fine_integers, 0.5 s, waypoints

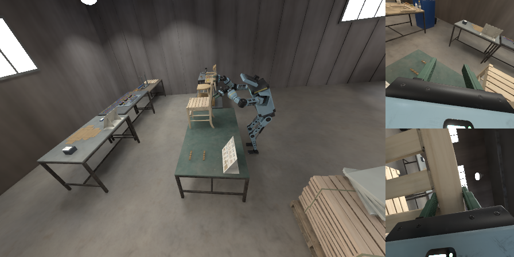R 738 -171 1399, 91 39 13, -14 -1 99, 57. L 699 304 1283, 84 42 -35, 44 -90 0, 63. Base. Camera 640 2235 2104, 18 -80 -57, -98 -14 -12
73790,-17138,139852,8710,13911,15444,5652,69915,30422,128284,-23226,-5433,-16155,6309,0,0,0

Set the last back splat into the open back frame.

73830,-17024,139029,8674,13918,15461,4652,69877,30465,128301,-23225,-5437,-16160,6309,-11,-3,0
